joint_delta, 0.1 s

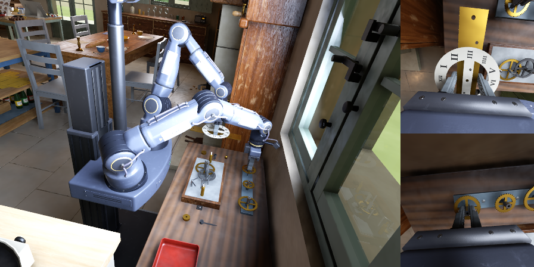R joints -36 74 -6 50 -11 68 39, 549 129 69, 0 0 -100, 0 -100 0, 12. L joints -11 11 -12 120 -23 51 14, 359 249 150, -1 0 -100, 0 -100 0, 48. Torso joints 465. Base. Camera 404 -833 750, -10 86 -50, 98 18 12

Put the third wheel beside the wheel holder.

R501504500501500495500488 L499498501499500503500490 B500500500
